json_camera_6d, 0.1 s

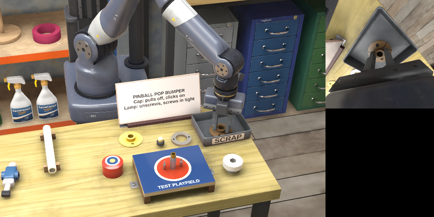R 175 55 1619, -2 80 60, 96 18 -21, 27. Camera 1036, 2 -80 -60
{"arm": {"position": [0.175, 0.055, 1.619], "rotation": [0.272, -0.577, 0.770, 0.962, 0.179, -0.206], "gripper": 0.027}}

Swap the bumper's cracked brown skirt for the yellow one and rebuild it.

{"arm": {"position": [0.176, 0.054, 1.619], "rotation": [0.273, -0.577, 0.770, 0.962, 0.179, -0.207], "gripper": 0.043}}
